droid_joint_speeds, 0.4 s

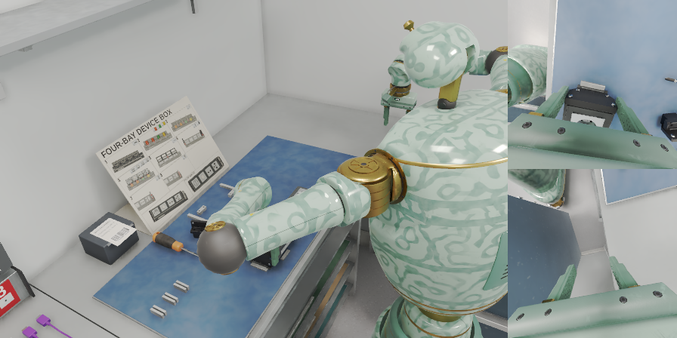R joints 107 61 -105 99 -118 97 -107, 501 -353 118, 0 -1 -100, 90 43 0, 61. L joints 96 88 -110 135 99 -87 10, 318 363 49, 0 -1 -100, 90 43 -1, 85. Torso joints 280. Base. Camera -416 778 904, 72 -41 -56, -54 -84 -8

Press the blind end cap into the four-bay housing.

[0.00, 0.00, 0.00, 0.00, 0.00, 0.00, 0.00, 0.45, 0.01, 0.01, 0.02, 0.01, 0.03, -0.03, 0.01, 0.32, 0.001, 0.000, 0.000, 0.000]
